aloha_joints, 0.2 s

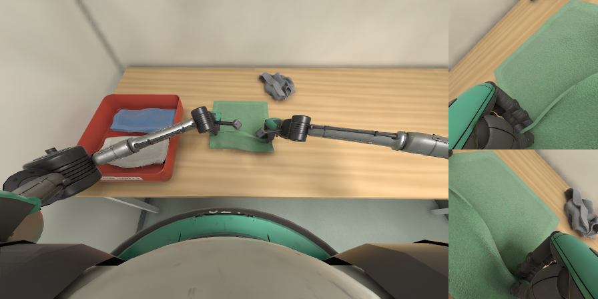R joints 66 59 -98 113 25 -51 73, 450 -183 821, -1 0 -100, 99 13 -1, 3, tips 16 34 126, 22 50 126, 3 53 126, -12 47 122, -27 49 110. L joints 45 30 -71 99 16 -68 62, 487 34 822, 1 0 -100, -99 14 -1, 1, tips 13 -36 125, 21 -55 127, 4 -50 125, -13 -47 121, -28 -49 109. Torso joints 316. Base. Head 0 57. Camera 92 0 1355, 49 0 -87, 0 -100 0
[0.792, 0.524, -1.243, 1.725, 0.286, -1.181, 1.080, 0.01, 0.013, -0.036, 0.125, 0.021, -0.055, 0.127, 0.004, -0.050, 0.125, -0.013, -0.047, 0.121, -0.028, -0.049, 0.109, 1.158, 1.030, -1.717, 1.972, 0.440, -0.883, 1.281, 0.03, 0.016, 0.034, 0.126, 0.022, 0.050, 0.126, 0.003, 0.053, 0.126, -0.012, 0.047, 0.122, -0.027, 0.049, 0.110, 0.316, 0.000, 0.000, 0.000, -0.001, 0.999]

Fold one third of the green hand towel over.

[0.799, 0.525, -1.237, 1.727, 0.297, -1.189, 1.072, 0.00, 0.016, -0.052, 0.120, 0.020, -0.045, 0.123, 0.004, -0.047, 0.124, -0.013, -0.047, 0.122, -0.028, -0.050, 0.109, 1.168, 1.032, -1.712, 1.974, 0.457, -0.885, 1.269, 0.00, 0.016, 0.052, 0.121, 0.020, 0.042, 0.122, 0.004, 0.046, 0.123, -0.012, 0.047, 0.122, -0.027, 0.049, 0.110, 0.316, 0.000, 0.000, 0.000, 0.000, 0.999]
